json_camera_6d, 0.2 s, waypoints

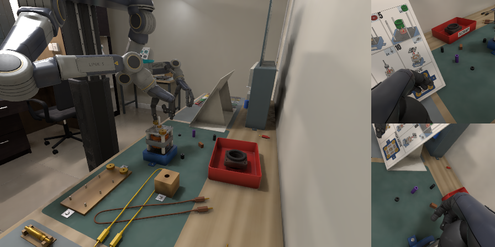R -84 -25 741, -3 92 40, 96 -9 28, 33, tips 11 11 124, 15 74 125, 7 43 74, -10 40 66, -21 39 59. L -30 -118 1051, -25 97 2, -82 -23 52, 95, tips 15 8 124, 21 -101 126, 4 -102 125, -13 -102 121, -28 -100 105. Base. Camera 1202, 2 -92 -39
{"right": {"position": [-0.084, -0.025, 0.741], "rotation": [-0.290, -0.389, 0.874, 0.957, -0.093, 0.276], "gripper": 0.033, "thumb": [0.011, 0.011, 0.124], "index": [0.015, 0.074, 0.125], "middle": [0.007, 0.043, 0.074], "ring": [-0.010, 0.040, 0.066], "little": [-0.021, 0.039, 0.059]}, "left": {"position": [-0.030, -0.118, 1.051], "rotation": [-0.511, -0.112, -0.852, -0.822, -0.226, 0.523], "gripper": 0.095, "thumb": [0.015, 0.008, 0.124], "index": [0.021, -0.101, 0.126], "middle": [0.004, -0.102, 0.125], "ring": [-0.013, -0.102, 0.121], "little": [-0.028, -0.100, 0.105]}, "base": [0.000, 0.000, 0.000]}

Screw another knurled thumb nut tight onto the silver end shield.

{"right": {"position": [-0.070, -0.017, 0.724], "rotation": [-0.294, -0.380, 0.877, 0.956, -0.098, 0.277], "gripper": 0.028, "thumb": [0.001, 0.016, 0.122], "index": [0.015, 0.075, 0.125], "middle": [0.007, 0.043, 0.074], "ring": [-0.010, 0.040, 0.066], "little": [-0.021, 0.039, 0.059]}, "left": {"position": [-0.029, -0.117, 1.051], "rotation": [-0.511, -0.111, -0.853, -0.822, -0.228, 0.522], "gripper": 0.095, "thumb": [0.015, 0.008, 0.124], "index": [0.021, -0.101, 0.126], "middle": [0.004, -0.102, 0.125], "ring": [-0.013, -0.102, 0.121], "little": [-0.028, -0.101, 0.104]}, "base": [0.000, 0.000, 0.000]}
